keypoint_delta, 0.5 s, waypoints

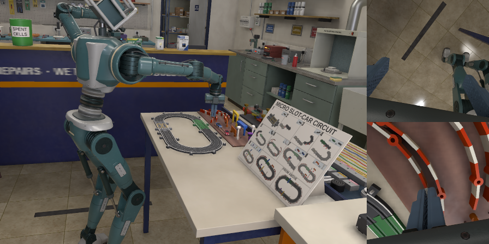R 212 554 1780, 1 100 1, 100 -1 3, 3. L -438 262 2102, 0 100 0, 65 0 -76, 110. Base. Camera 581, 2 33 95, 100 -6 0

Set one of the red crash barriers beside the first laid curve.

R490466477501499501492500496 L501500501500501499500500499 B500500500
